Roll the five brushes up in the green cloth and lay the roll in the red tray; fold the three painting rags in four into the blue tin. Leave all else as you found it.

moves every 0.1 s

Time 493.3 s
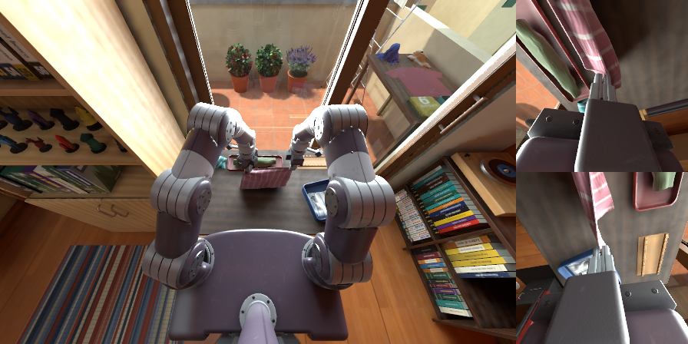C557 R543677370500600500500500600002e546567325 L489682369500600500443500418002e475570328 E500557

R500515476 L499515477
R500515477 L499516476
R501516477 L499516477
R501516477 L499516477
R500516477 L499516477
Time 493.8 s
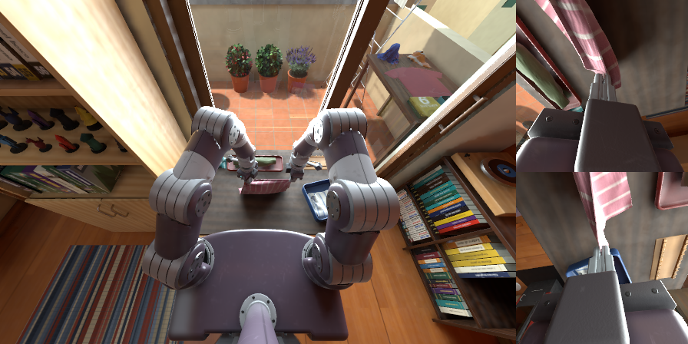C557 R543686359500600500500500600002e545569323 L489691358500600500443500418002e478572327 E500557

R500516477 L499516477
R500516478 L498516478
R500516477 L498516478
R500516477 L499515477
R500515476 L499514475
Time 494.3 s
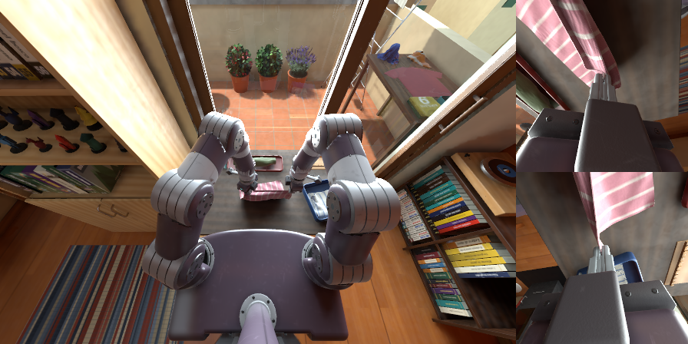C557 R543695348500600500500500600002e545572323 L489699347500600500443500418002e481575326 E500557

R500513475 L499512475
R501512473 L499511473
R501510474 L499509474
R500508477 L499507477
R500505483e499505494 L499505483e503503498
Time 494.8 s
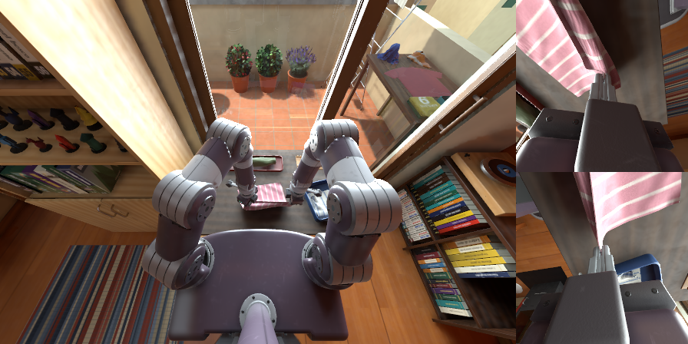C557 R543701336500600500499500600002e544575323 L489705335500600500443500418002e484578325 E500557

R500503490e500504493 L499503490e502502500
R500501495 L499501495
hold
hold
hold
hold
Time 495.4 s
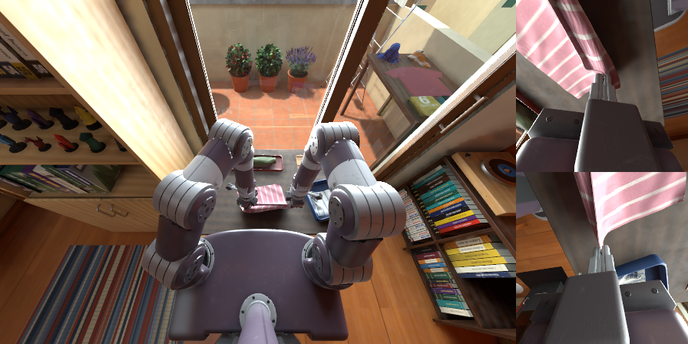C557 R543701334500600500499500600002e544575321 L489705333500600500443500418002e485578324 E500557

R497497505500499499500 L496496501500493500500
R494495511500498499500 L494492503500486500500
R492494514500498500500 L493491504500483500500
R491494516500498500500 L492491505500482500500
R491495515500497500500 L492492505500482500500
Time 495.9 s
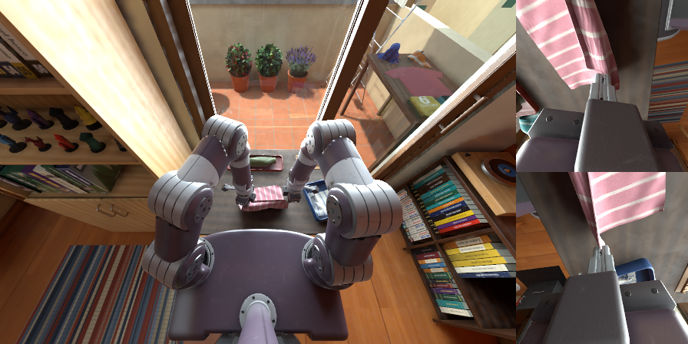C557 R539699340500600500496500600002e542575322 L486701335500600501466501406002e482575324 E500557

R491496516500497500500 L492493506500482500500
R491498516500497500500 L492495508500482500500
R491500517 L492497512500482501500
R491502516501497500500 L492499514500482501500
R490503516500497500500 L492501514500482500500
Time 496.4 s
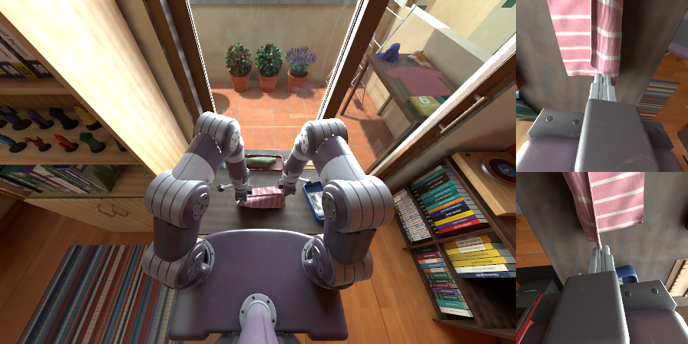C557 R535699349500600500491500600002e539576324 L483700341500600500498500400002e478574325 E500557

R490504517500497500500 L491502515500482500500
R491505517501497500500 L491502515500482500500
R492507516501497500500 L492504515500481500500
R492508515500497500500 L492508515500481500500
R492509515500497500500 L492510516501482500500
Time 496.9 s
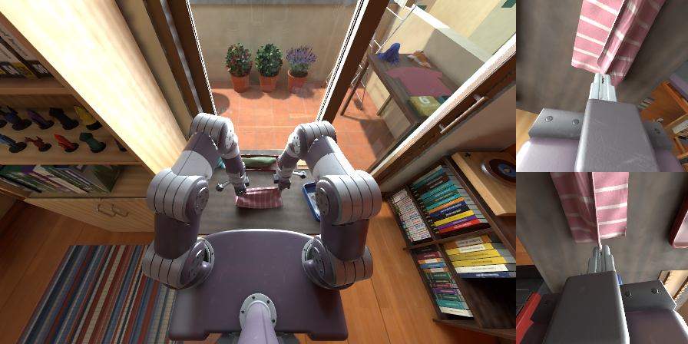C557 R530703358500600499485501599002e536582328 L478703349500600500532500405002e474578330 E500557

R492511515501498500500 L492511515501482500500
R492511515501498500500 L493511514500482500500
R493511513501498500500 L493511514500482500500
R493511512501498500500 L493511513501482500500
R494512510 L494512511501482500500
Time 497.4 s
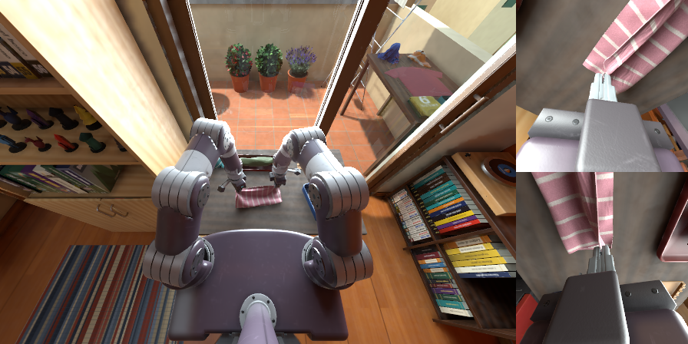C557 R526709365501600500482500598002e534590332 L475709356500600500561500421002e470585334 E500557

R495512509500499500500 L495512509500482500500
R496512508 L495512508500482500500
R496512507 L495512508501482500500
R496511506501499500500 L495512507501482500500
R497509504 L496510505500483500500
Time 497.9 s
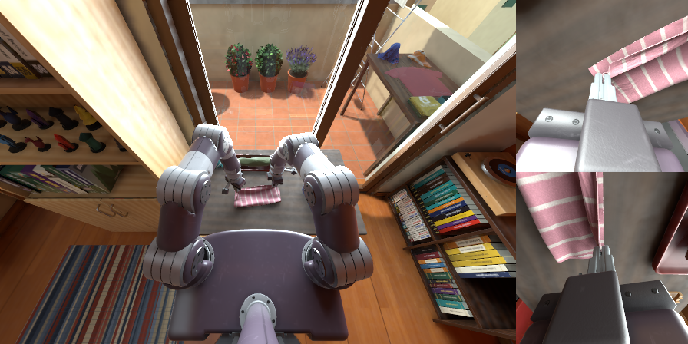C557 R524716370501600500481500598002e532598335 L472716361500600500583500445002e468592337 E500557

R499507502 L498508503500484500500
R499506501 L499507502500485500500
R500506500 L499507501500485500500
R500506500 L499506501501486500500
R500506500 L499505500501488500500
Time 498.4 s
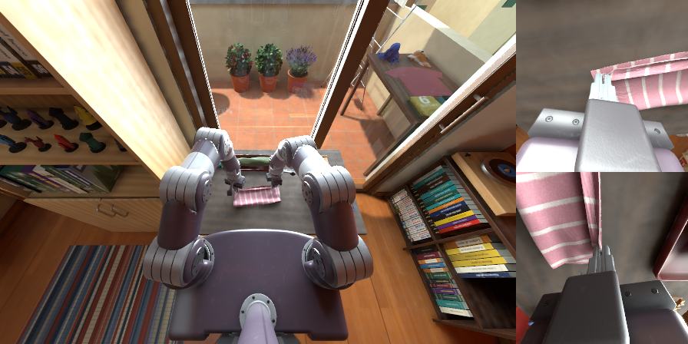C557 R524720370501600500481500598002e532602336 L472720362500600500595500469002e468597338 E500557

L499503499500492500500
L500502499500496500500
L500500499500498500500
R500500499
hold
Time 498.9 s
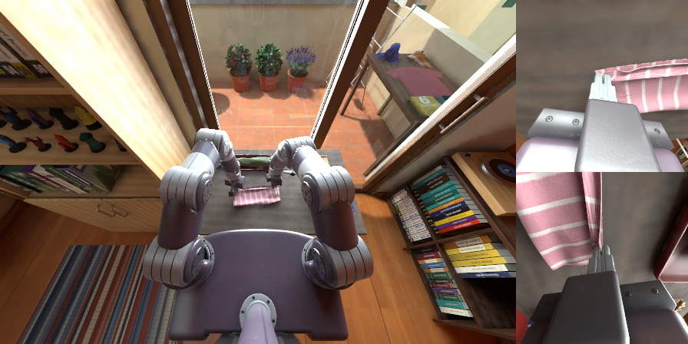C557 R523721370501600500481500598002e532603336 L471721362500600500597500475002e468598339 E500557

hold
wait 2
R500499497 L501500497500499500500
R501499495500501500500 L501500495
R501499494 L501500494500498500500
R500500494500501500500 L501499494
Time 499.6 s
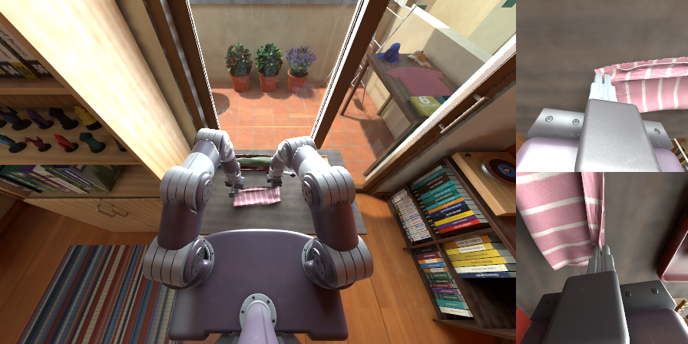C557 R524720369500600500482500598002e532603335 L472721361500600500597500477002e468598338 E500557

R500500493 L501499494500498500500
R501500493500501500500 L501500494500498500500
R501500493 L501500494500498500500
R500499494500501500500 L500500494
R500499496 L500500496500499500500
